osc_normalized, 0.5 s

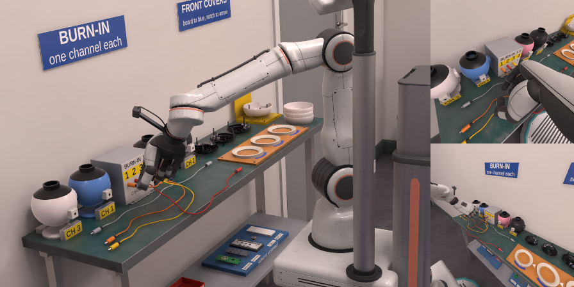R 524 274 895, 31 39 -87, 57 -80 -15, 9, tips 24 45 155, 25 89 157, 9 62 105, -14 57 94, -30 55 85. Base. Camera -493 1557 1537, 49 -82 -31, -87 -49 -7

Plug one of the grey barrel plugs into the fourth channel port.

[0.155, 0.560, -0.245, -0.211, -0.098, 0.616, 0.86, 0.000, 0.000, 0.000, 0.000, 0.000, 0.000, 0.000, 0.000, 0.000, 0.000, 0.000, 0.000, 0.000, 0.000, 0.000, 0.000, 0.000, 0.000]
